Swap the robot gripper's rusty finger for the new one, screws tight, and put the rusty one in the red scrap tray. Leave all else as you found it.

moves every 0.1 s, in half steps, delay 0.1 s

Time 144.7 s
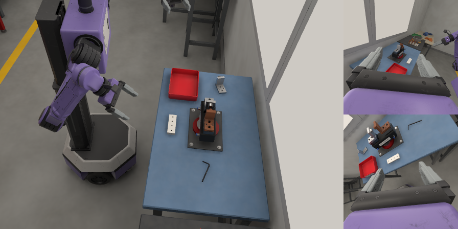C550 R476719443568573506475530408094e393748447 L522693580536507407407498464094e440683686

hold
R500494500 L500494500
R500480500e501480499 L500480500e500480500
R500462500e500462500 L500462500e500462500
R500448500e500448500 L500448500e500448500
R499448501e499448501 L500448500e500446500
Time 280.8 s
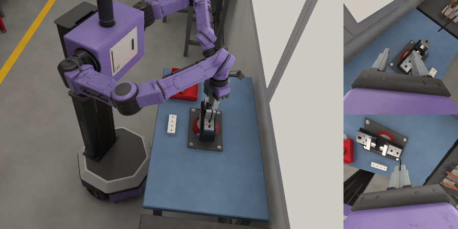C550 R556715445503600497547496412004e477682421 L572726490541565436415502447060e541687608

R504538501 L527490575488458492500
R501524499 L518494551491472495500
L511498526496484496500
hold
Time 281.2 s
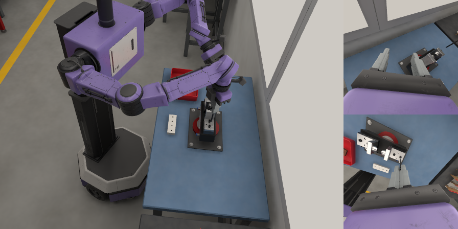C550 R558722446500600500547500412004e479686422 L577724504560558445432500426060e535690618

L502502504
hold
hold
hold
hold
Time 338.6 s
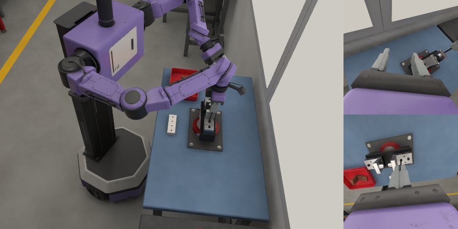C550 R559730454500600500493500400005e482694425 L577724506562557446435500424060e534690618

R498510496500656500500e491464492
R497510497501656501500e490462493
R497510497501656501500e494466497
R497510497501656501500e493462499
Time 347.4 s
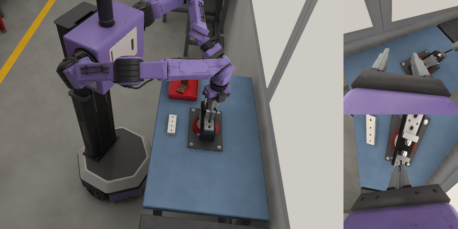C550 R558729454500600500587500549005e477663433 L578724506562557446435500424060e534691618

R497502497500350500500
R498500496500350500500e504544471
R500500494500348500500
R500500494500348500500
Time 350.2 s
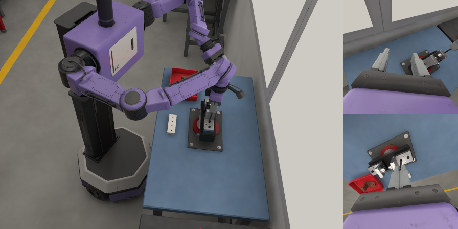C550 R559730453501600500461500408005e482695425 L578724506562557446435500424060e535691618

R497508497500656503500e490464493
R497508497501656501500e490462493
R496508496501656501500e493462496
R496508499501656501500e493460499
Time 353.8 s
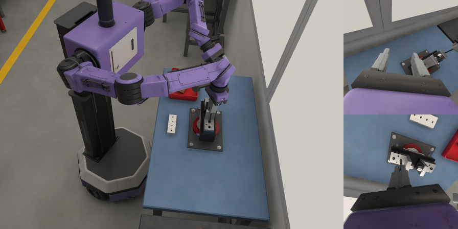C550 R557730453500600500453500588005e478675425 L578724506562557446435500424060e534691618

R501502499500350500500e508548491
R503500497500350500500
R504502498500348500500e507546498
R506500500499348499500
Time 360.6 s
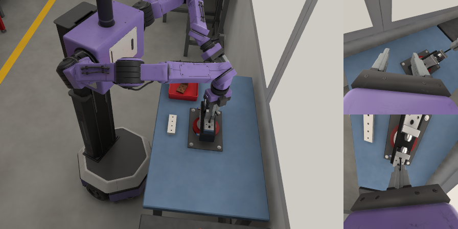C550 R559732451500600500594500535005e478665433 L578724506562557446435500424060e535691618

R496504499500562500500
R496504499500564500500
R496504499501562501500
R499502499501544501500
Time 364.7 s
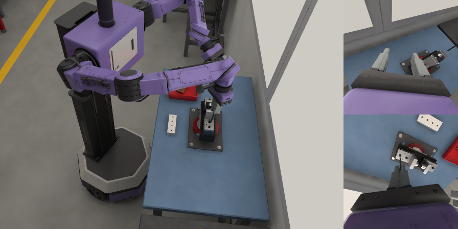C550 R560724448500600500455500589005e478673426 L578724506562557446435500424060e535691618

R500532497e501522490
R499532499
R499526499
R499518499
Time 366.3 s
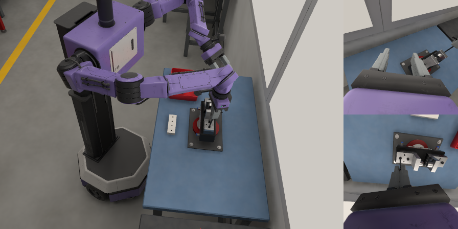C550 R560732447500600500482500598005e478675426 L578724506562557446435500424060e534691618

R500502494501564501500
R498502496500564500500
R498502496500562500500e499490501
R500502497500562500500
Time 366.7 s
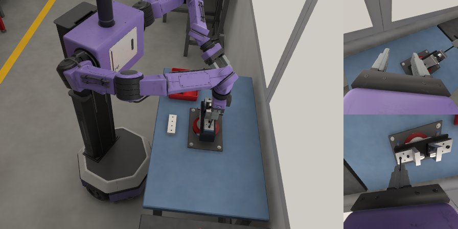C550 R559732446500600501518499598005e478673426 L578724506562557446435500424060e535691618

R498502496501564501500
R500502497501562501500
R500502497501544501500
hold
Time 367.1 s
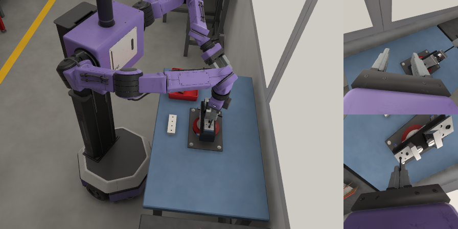C550 R559732445500600500551500586006e477670427 L578724506562557446435500424060e534691618

hold
hold
hold
R503502500500488500500 L501498493497498506500
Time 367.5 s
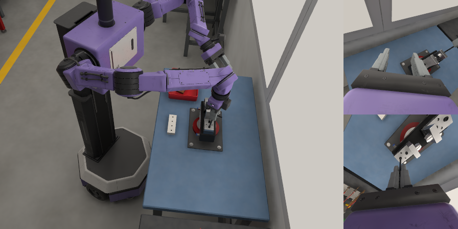C550 R559732445500600500559500581007e477670427 L578724506562557446435500424060e534691618

R503502503500472500500 L501496487492494515470
R503502503500460500500 L503490476484486526500
R503500503503458500500e502516491 L502486464476480538500
R504494501503470500500 L503482452469472553500
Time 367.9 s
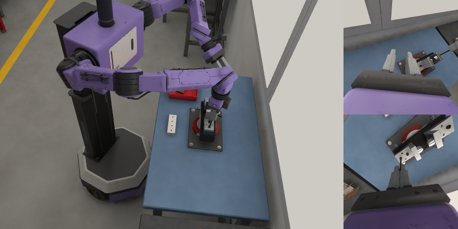C550 R559732446500600500545500589005e478670427 L578723503559560446439489422030e536690617

R504486501 L503478443464466564500
R503478500 L502476438463460571500
R501472501 L499472435466456574500
R501466501500498494500 L498470436467454575500
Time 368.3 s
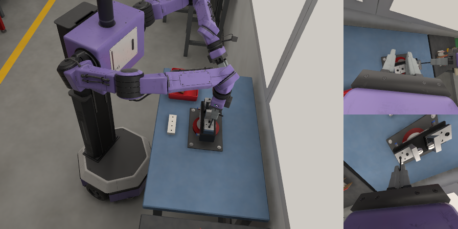C550 R560730446500600501536499593005e478671427 L578720494546568444466455417030e541687609

R504462504502500491500 L499470435470454575500
R512456508505502483500 L501472433471454577500
R518456513510504474500 L501472433476452575500
R525464520512506463500 L499474435480452573500
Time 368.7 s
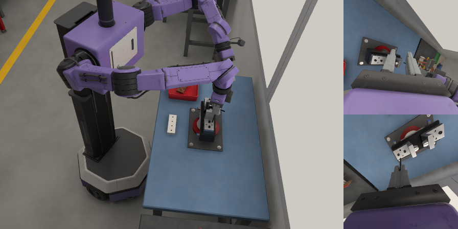C550 R561723447506600502536496593005e476668426 L579715483529576441514436425030e546686598

R530472524516508452500e455494449 L500480438484456569500
R534478528520510445500e450502442 L500488441486462557500
R535482529523510442500e450508442 L502498448490470544500
R537482531523508442500e453510447 L502506462493480529500
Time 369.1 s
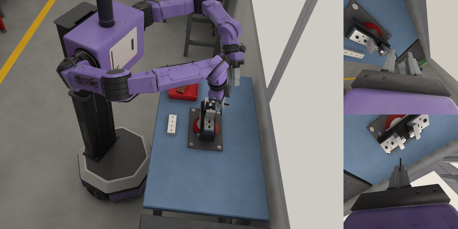C550 R566719450533594510537477590004e469666419 L579712472514578439556443440030e550685586

R535480529523508442500e458512454 L503510476497490516500
R531480528521506449500e466514464 L502506489499496507500
R525482526519506455500e472512472 L500504494
R518488519515504465500
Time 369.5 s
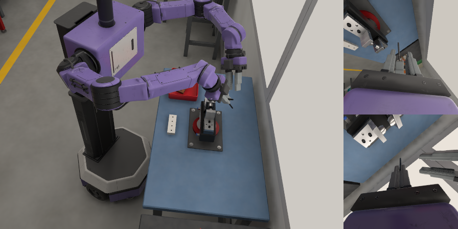C550 R572716455561577518531456584004e462668412 L579713468510578439566448445030e551686581

R513492512511502475500
hold
R503498503
hold
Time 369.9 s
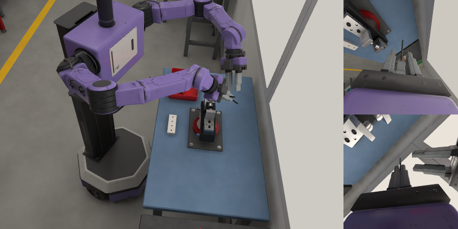C550 R574714457571567522525447581004e460669409 L579713467510579439565449445030e551687580

hold
B500500495
B500500482
L500500497 B500500464
R497500494 B500500448
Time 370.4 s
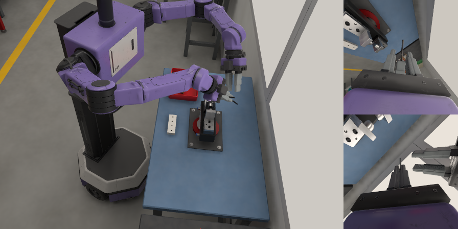C550 R573714455571567521527447580004e458669408 L578714465509578439564448444030e552687578

L497500492 B500500438
R495500493 B500500435
R497500497500502500500 B500500440
B500500453
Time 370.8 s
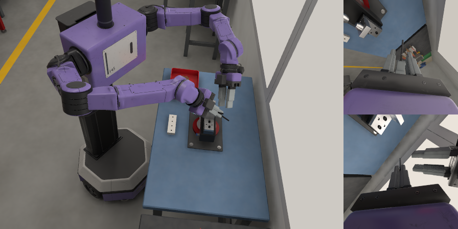C550 R559714432574567509540447575004e437670406 L566714441499579438554449433030e559687557

R502498504 B500500470
L503498506
R505500507 L505500507
hold
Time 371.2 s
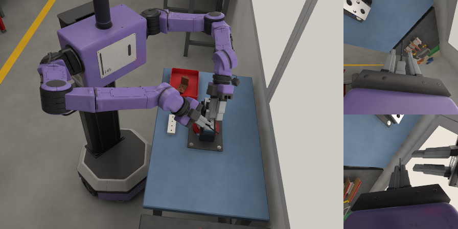C550 R549714420574567501547447570004e425669406 L556714429493579439547449428030e561687545

hold
hold
hold
L500508492503498503500
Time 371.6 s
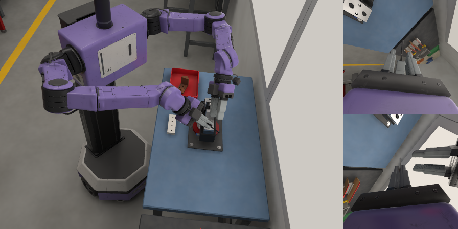C550 R549714421574567501547447570004e426669407 L557714430493578438548448429030e561687546

L500518482503496506500
L501530469506494508500
L499536462506492508500
L498534466505494507500
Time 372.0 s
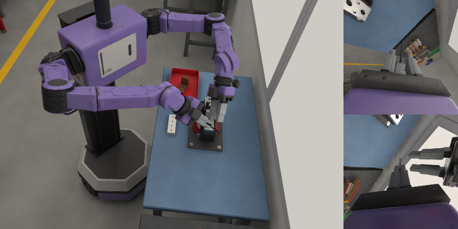C550 R549714421574567501547447570004e426669407 L557716427492579440550451429030e561687543

L497526476
L498516487
hold
hold
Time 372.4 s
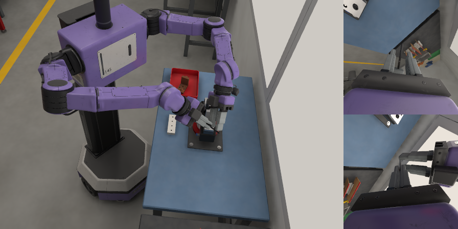C550 R549714421574567501547447570004e426669407 L557721422491581441553454429030e560689538

hold
L500500500500500500470
hold
hold
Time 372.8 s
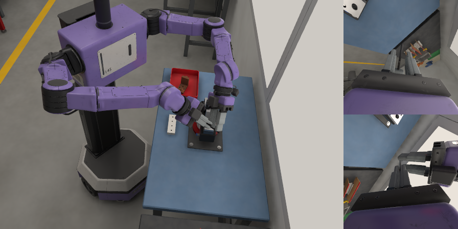C550 R549714421574567501547447570004e426669407 L557721422491580441553454429013e560689538

hold
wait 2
R500500500500500500536
hold
hold
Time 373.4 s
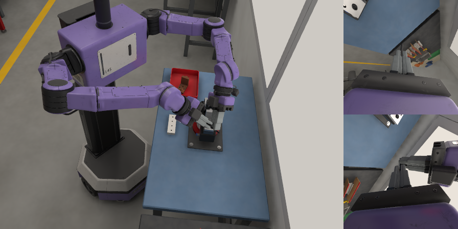C550 R549714421574567501547447570009e426669407 L557721422491580441553454429005e560689538

hold
R493494499
R483484498
R467466497500500500540 L500502500
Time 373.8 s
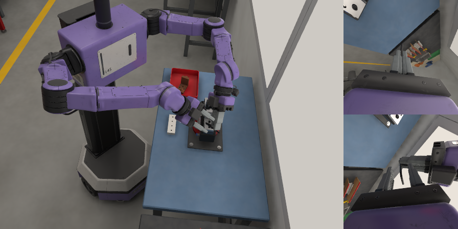C550 R549714421574567501547447570040e426669407 L557721422491580441553454429005e560689538

R450448495500500500540 L506508500500502497500
R442440496500500500540 L511520499498510493500
R443444494500500500514 L517534496499522486500
R459460495 L517546491499540475500
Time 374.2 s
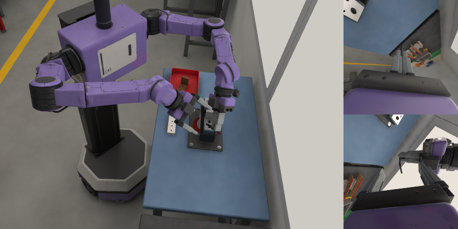C550 R541706420574567501547447570094e419666406 L558723422491580441550453427005e560690538

R479478497 L510558482498558463500
L504562477495574452500
L497564473494586446500
L493564472493592442500
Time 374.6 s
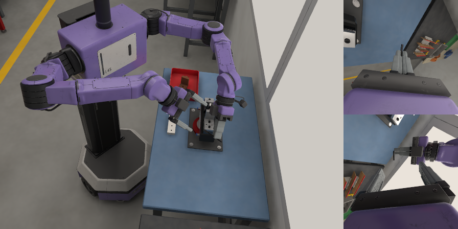C550 R537702420574567501547447570094e413664406 L560733419489582444511445417005e559692534

L491562471493596442500
L490564472493598442500
L490564472491598444500
L489562471490598445500
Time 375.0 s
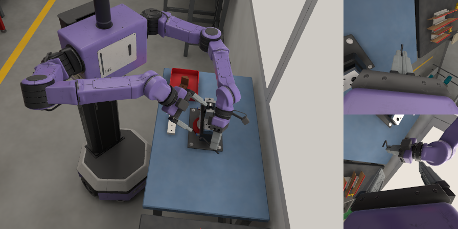C550 R537702420574567501547447570094e414664406 L559744414486584448448449431005e556696527

L491564471489600447500
L489562471489600447500
L491562471487602448500
L490564472488598451500
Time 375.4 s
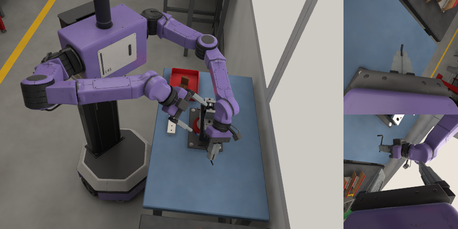C550 R537702420574567501547447570094e414664406 L557755409483586453407470477005e552700519

L492568474488590457500
L492572479490576464500
L495572485490558472500
L497568489493540481500
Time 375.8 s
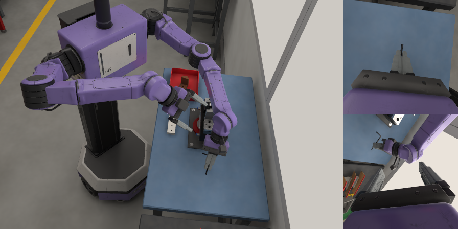C550 R537702420574567501547447570094e414664406 L555765405481588456403491524005e545705510

L498560496
L499544499
L500528500
L500516500
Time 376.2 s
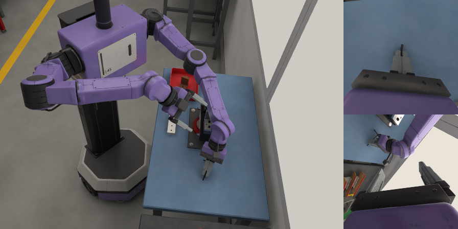C550 R537702420574567501547447570094e414664406 L555776404481588457409500541005e540710506

hold
L500502500
hold
hold
L500500500500500500521
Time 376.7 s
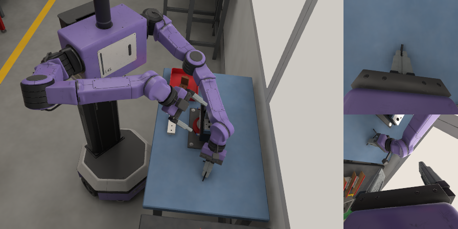C550 R537702420574567501547447570094e414664406 L555777404481588457409500540005e539711505

hold
hold
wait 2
L500494500
L500484500
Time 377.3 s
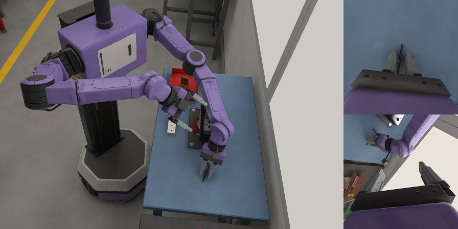C550 R537702420574567501547447570094e414664406 L555777404481588457409500541026e539711506

L501464501
L502442504500500500540
L503416508500500500540
L505394512500500500540
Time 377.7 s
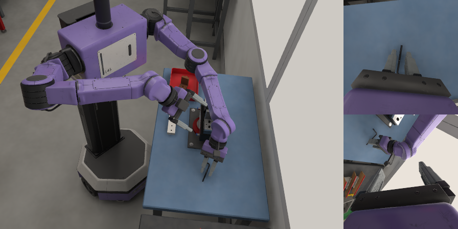C550 R537702420574567501547447570094e414664406 L555771404481588457409500540040e541709507

L508380518500502500539
L508374524
L510380525
L508392524
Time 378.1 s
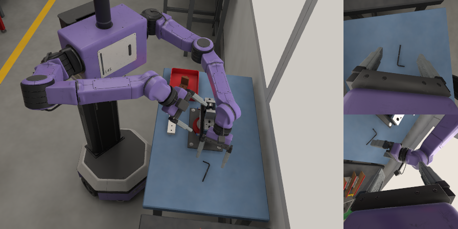C550 R537702420574567501547447570094e414664406 L557751407481588457409501541094e547699512

L507418519
L505444512
L502470507
hold
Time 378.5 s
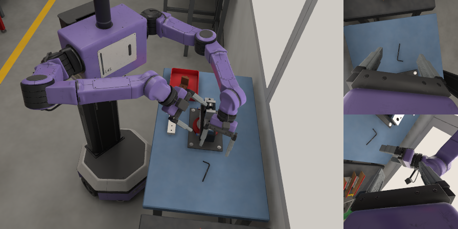C550 R537702420574567501547447570094e414664406 L558738410481588457409500541094e549692516

hold
hold
hold
hold
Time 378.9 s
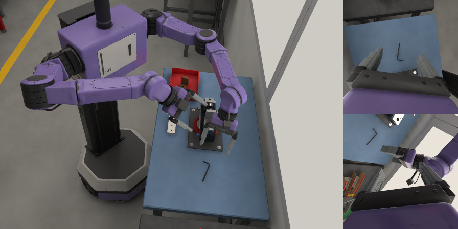C550 R537702420574567501547447570094e414664406 L558737411481588457409500541094e550691516

hold
hold
hold
hold
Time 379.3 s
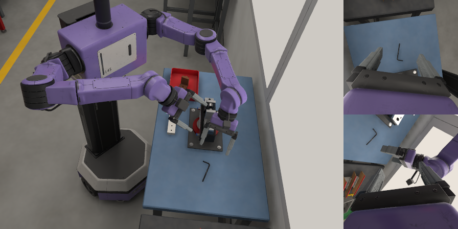C550 R537702420574567501547447570094e414664406 L558737411481588457409500541094e550691516

done
